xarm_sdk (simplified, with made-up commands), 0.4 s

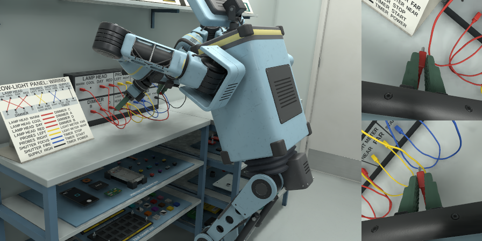R 467 -19 1019, 63 -23 -74, -54 -82 -20, 11. L 463 258 991, 58 32 -75, 48 -87 1, 11. Base. Camera -549 1260 1338, 55 -79 -27, -81 -58 5
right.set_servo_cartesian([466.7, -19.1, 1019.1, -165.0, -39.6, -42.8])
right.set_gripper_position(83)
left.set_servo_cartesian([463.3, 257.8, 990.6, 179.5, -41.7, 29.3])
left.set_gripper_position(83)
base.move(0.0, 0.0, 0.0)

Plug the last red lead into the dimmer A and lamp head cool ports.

right.set_servo_cartesian([503.8, 52.0, 1049.6, -153.7, -38.5, -34.9])
right.set_gripper_position(0)
left.set_servo_cartesian([500.4, 265.9, 1013.3, 179.4, -42.1, 11.6])
left.set_gripper_position(0)
base.move(0.1, 0.0, 0.0)
